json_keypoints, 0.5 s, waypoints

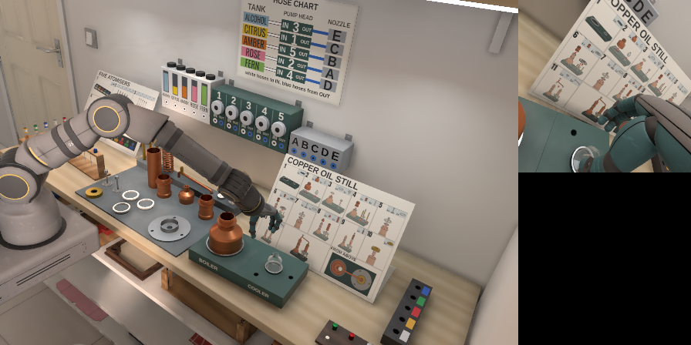R 463 -417 919, 2 1 -100, 93 -36 2, 47, tips 13 10 105, 20 69 105, 6 69 105. Base. Camera -276 -867 1590, 73 48 -49, 59 -81 9
{"arm": {"points": [460.7, -418.2, 1038.5, 431.9, -405.5, 918.0, 494.2, -429.5, 919.0], "thumb": [12.8, 9.6, 104.6], "index": [20.0, 69.0, 105.5], "middle": [5.8, 68.9, 105.3]}, "base": [0.0, 0.0, 0.000]}

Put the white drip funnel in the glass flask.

{"arm": {"points": [489.3, -261.9, 1063.3, 456.9, -256.9, 943.0, 523.7, -265.2, 943.6], "thumb": [12.6, 9.7, 104.5], "index": [20.1, 68.8, 105.5], "middle": [5.8, 69.3, 105.3]}}
